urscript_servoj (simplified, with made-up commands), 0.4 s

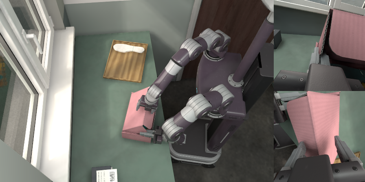R joints -50 50 12 68 -14 43 -30, 435 200 201, 21 -1 -98, 98 0 21, 79. L joints 40 71 41 94 -44 -107 -19, 434 310 117, 100 -3 -4, -3 -100 -2, 6. Torso joints 803. Base. Camera 385 894 1541, 7 -52 -85, -99 -15 0
right: servoj([-0.8704, 0.8812, 0.2070, 1.1909, -0.2427, 0.7449, -0.5317])
right: rq_move(41)
left: servoj([0.7003, 1.2429, 0.7147, 1.6385, -0.7749, -1.8661, -0.3304])
left: rq_move(238)
set_torso([0.803])
set_base([0.000, 0.000, 0.0000])

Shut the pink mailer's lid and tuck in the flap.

right: servoj([-0.8537, 0.9281, 0.2056, 1.1571, -0.2352, 0.7307, -0.5476])
right: rq_move(72)
left: servoj([0.7003, 1.2395, 0.7155, 1.6422, -0.7747, -1.8667, -0.3308])
left: rq_move(239)
set_base([0.000, 0.000, -0.0001])
